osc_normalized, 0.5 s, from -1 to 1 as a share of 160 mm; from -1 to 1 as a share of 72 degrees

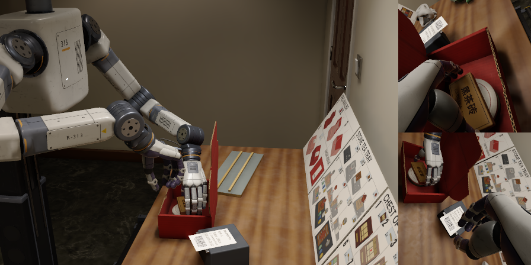R 446 -256 275, 0 0 -100, 57 82 0, 16, tips 15 31 124, 21 62 125, 4 62 125, -12 63 122, -28 65 109. L 446 40 53, -10 -3 -99, -34 94 0, 96, tips 16 17 121, 21 -110 122, 4 -111 123, -13 -111 120, -28 -107 100. Base. Camera 721 -1237 786, -17 92 -35, 99 17 -2

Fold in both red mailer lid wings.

[0.000, 0.000, 0.000, 0.000, 0.000, 0.000, 0.68, 0.000, 0.000, 0.000, 0.000, 0.000, 0.000, 0.000, 0.000, 0.000, 0.000, 0.000, 0.000, 0.000, 0.000, 0.000, 0.001, 0.003, 0.425, 0.000, 0.000, 0.000, -1.00, 0.000, 0.000, 0.000, 0.000, 0.000, 0.000, 0.000, 0.000, 0.000, 0.000, 0.000, 0.000, 0.000, 0.000, 0.000, 0.000, 0.000, 0.000]
